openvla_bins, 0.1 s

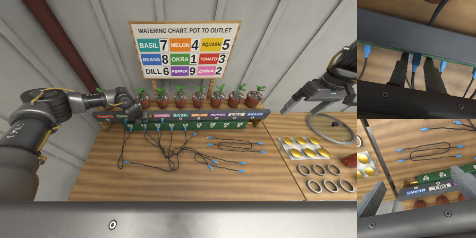R 464 -30 456, 0 62 79, -100 1 -1, 110. L -234 9 800, -1 29 96, 100 -2 1, 27. Base. Head 0 52. Camera 781, 0 -62 -79

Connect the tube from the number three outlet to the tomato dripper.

128 128 128 128 128 128 255 128 133 119 128 128 128 62 128 128 128 128 128
